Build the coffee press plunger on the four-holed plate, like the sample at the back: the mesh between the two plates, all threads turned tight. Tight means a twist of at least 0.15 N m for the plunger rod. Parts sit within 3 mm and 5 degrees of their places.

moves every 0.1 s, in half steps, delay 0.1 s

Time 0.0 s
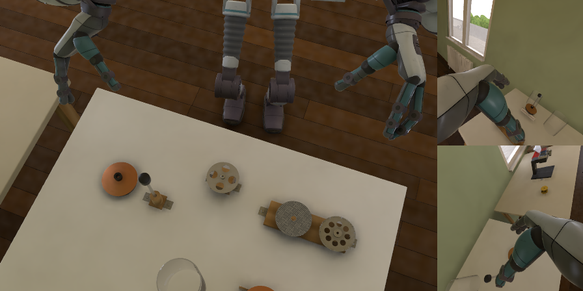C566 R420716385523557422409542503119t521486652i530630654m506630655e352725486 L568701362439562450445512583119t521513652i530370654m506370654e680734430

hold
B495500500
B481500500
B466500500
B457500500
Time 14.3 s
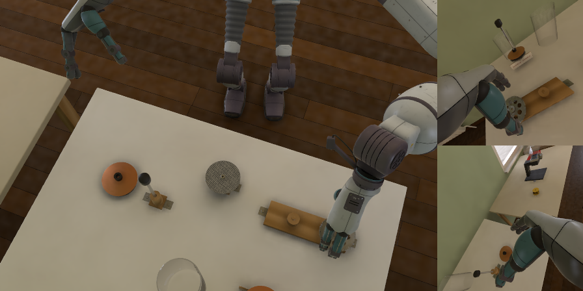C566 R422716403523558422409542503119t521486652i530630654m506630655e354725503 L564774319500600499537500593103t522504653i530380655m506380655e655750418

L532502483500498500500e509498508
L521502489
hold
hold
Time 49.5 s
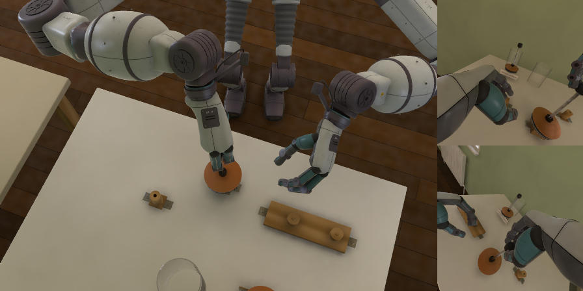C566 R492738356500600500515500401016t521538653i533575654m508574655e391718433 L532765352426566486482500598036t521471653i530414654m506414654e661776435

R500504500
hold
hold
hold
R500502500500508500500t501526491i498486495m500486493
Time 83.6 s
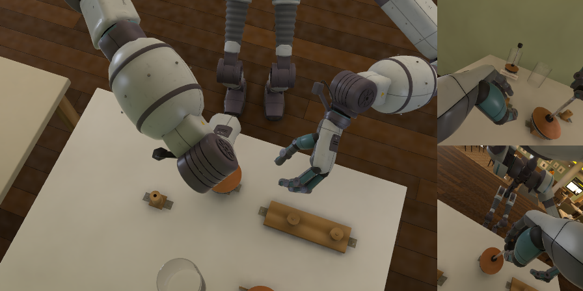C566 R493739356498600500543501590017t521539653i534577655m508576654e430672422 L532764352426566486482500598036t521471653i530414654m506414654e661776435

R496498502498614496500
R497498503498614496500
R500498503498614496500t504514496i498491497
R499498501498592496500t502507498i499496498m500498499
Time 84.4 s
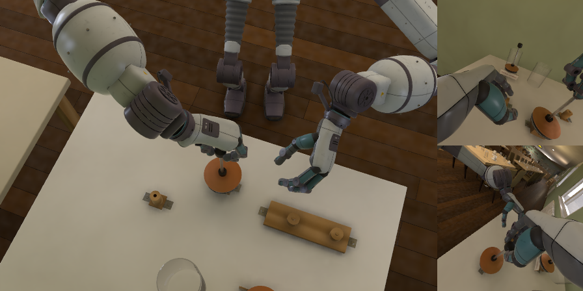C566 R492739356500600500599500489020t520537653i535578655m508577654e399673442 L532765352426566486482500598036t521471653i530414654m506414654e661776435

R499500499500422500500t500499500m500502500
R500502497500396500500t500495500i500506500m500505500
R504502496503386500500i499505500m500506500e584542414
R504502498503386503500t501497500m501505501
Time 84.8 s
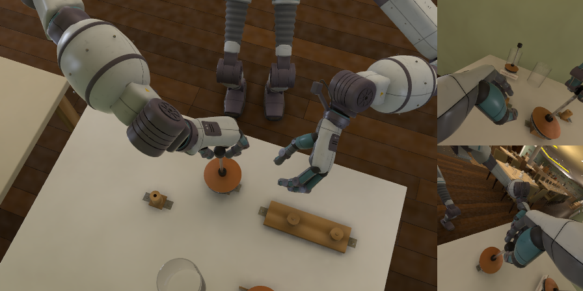C566 R492738356500600499594500534024t520535653i535580655m508580654e404682433 L532764352426566486482500598036t521471653i530414654m506414654e661776435

R506500500503386503500i499501500e606508431
R504500501500386503500m501500501
R504498501500386503500m500499500e595496453
R504500498502392504500e596458476
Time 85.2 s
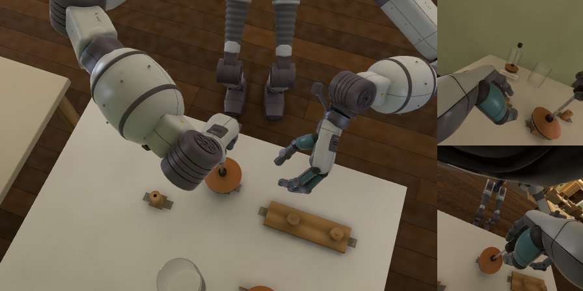C566 R492739356502600499542500591032t521532653i534584655m509585655e422686419 L532765352426566486482500598036t521471653i530414654m506414654e661776435

R504498498502402504500e599412500
R504496501500408506500e592398517
R502496504499402504500e569416521
R500498503499394504500e540442522
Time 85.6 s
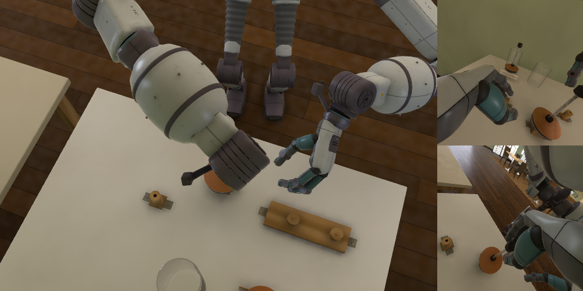C566 R493739356502600500464500593031t521532653i534584655m509584655e443670418 L532765352426566486482500598036t521471653i530414654m506414654e661776435

R497498500497388503500
R500500500499386501500e484470524
R499500501499386501500
R500498503499386501500e450474536
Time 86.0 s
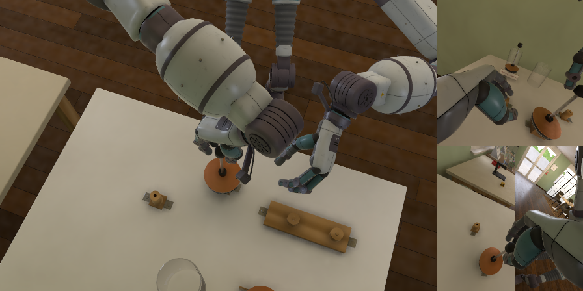C566 R493739356501600500413501550031t521532653i534584655m509584655e442665421 L532765352426566486482500598036t521471653i530414654m506414654e661776435

R500498503499386501500e430492534
R500498503499386501500
R499500501499386499500
R500500503499386499500e374564530
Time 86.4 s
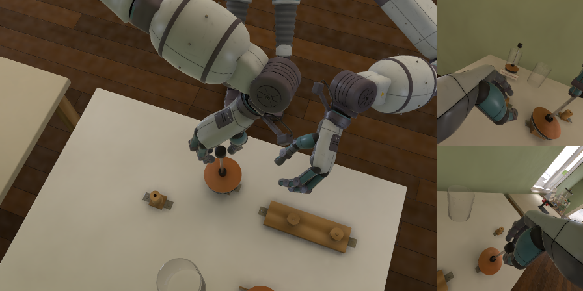C566 R493739356499600501407500463031t521532653i534584655m509584655e424663430 L532765352426566486482500598036t521471653i530414654m506414654e661776435

R500500503499388499500e366590528
R496504502500388497500
R496500499498388496500
R499500501498394496500t500501500i500498500m500498500e402562552
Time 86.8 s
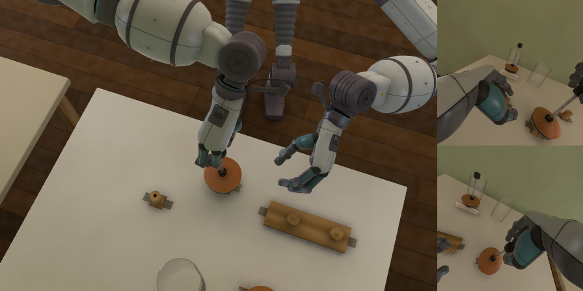C566 R493739356499600501452500412031t521532653i534584655m509584655e405676434 L532765352426566486482500598036t521471653i530414654m506414654e661776435

R499498501498422496500t500504500i500495500m500495500
R500500500498456496500i500495500m500495500
R501502499500482497500t500504500i500494500m500495500
Rt500504500m500496500
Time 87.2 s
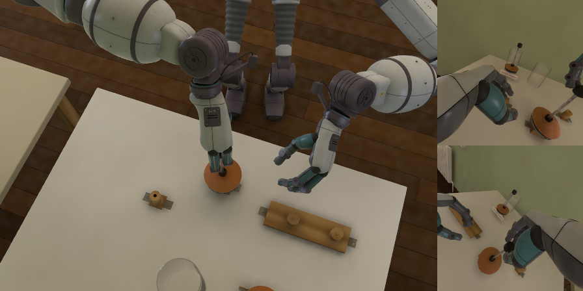C566 R493739356499600500508500400023t521535653i534579655m509579655e391686442 L532765352426566486482500598036t521471653i530414654m506414654e661776435

R500498500t500503499i500498499m500498499
Rt502517495i499493497m500493497
Rt503527490i498487495m499488494
R500500500500506500500t503528490i498486495
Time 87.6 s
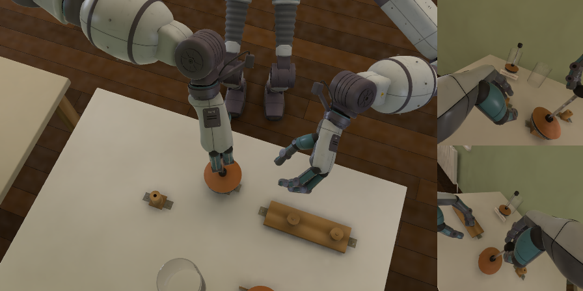C566 R493739356500600500508500400020t521537653i534578654m509577654e391686442 L532765352426566486482500598036t521471653i530414654m506414654e661776435

R501500501500518500500t503528490i498485495m499488494
R501500501500552500500t504529490i497484495m499487495e532496470
R503500500500588500500t504528490
R504500498501608501500t504526490i497485495m500488495
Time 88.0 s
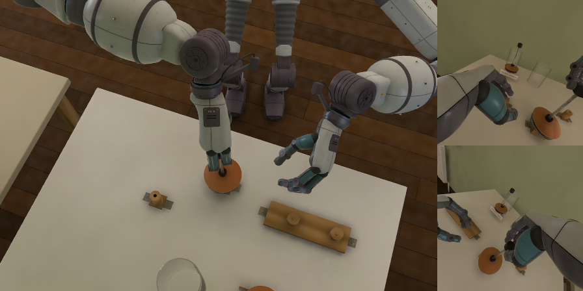C566 R492739356501600500484500401016t521539652i534577654m508575653e397684437 L532764352426566486482500598036t521471653i530414654m506414654e661776435

R504500498500614503500t503524492i498486496m500490496e607450440
R503500500502614504500t503522493i498487496m500491496e616446445
R501500499502614504500t503521493i498488496
R501500499502614504500t503519494i498489496m500493497e611462457
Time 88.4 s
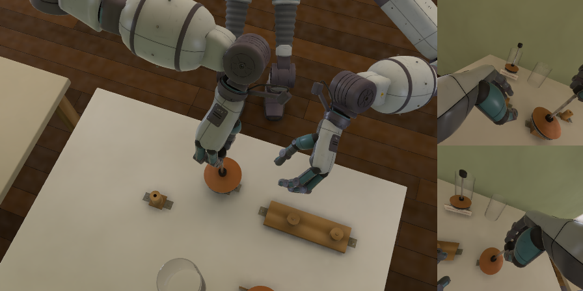C566 R493739356502600500425501434017t521539652i534577655m508575653e412677429 L532765352426566486482500598036t521471653i530414654m506414654e661776435

R501500499502614504500t502517495i498490497e612450471
R501500499502614504500m500494498e611442484
R500498497502614504500e593466483
R497498497501614501500t503518495e573486482
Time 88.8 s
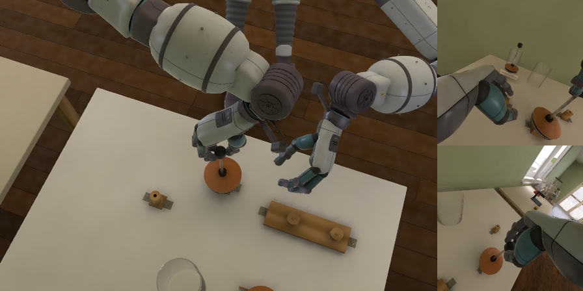C566 R493739356501600499402501518017t521538653i534577654m508575654e437667422 L532765352426566486482500598036t521471653i530414654m506414654e661776435

R497500497501614501500e554496484
R497500497500614500500
R499500499500614500500t503517495
R497500500501614499500e483518495
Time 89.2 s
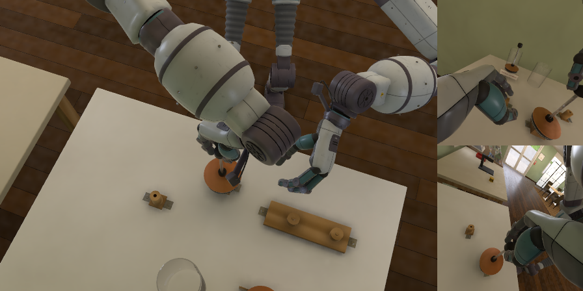C566 R493739356500600499445501583017t521539653i534577655m509576654e443668419 L532765352426566486482500598036t521471653i530414654m506414654e661776435

R497500500501614499500t503519494m500493497
R497500500501606499500t505529489i497484494m500488494e441524506
R497500500501596496500t505531488i497483494m499486494e420536509
R496500499501590496500t506533488i497481494m499485494e412534518
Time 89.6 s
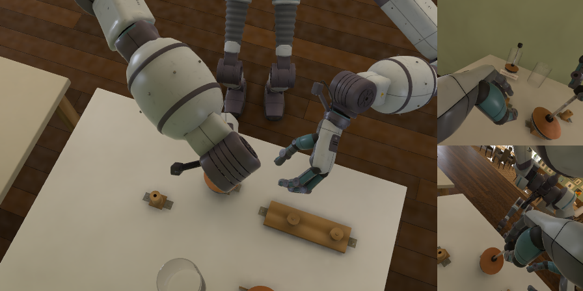C566 R493739356498600499510501600017t520539653i534577654m509576654e438670419 L532765352426566486482500598036t521471653i530414654m506414654e661776435

R497500500500588497500e407532527
R499500501500588497500e400538531
R499502501500590497500e399532541
R497502500498590496500t508530489i497485494m500486494e402524550
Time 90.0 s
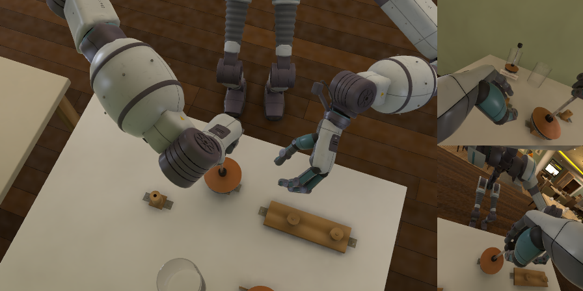C566 R493739356498600500566501575016t518539653i534575655m508576654e420677424 L532765352426566486482500598036t521471653i530414654m506414654e661776435

R497502500497590497500t509528490e407518556
R497502500497590497500t509527491i497487495m499487495e411520558
R497502500498586496500t510527491e420520557
R497502500498568496500e440514546
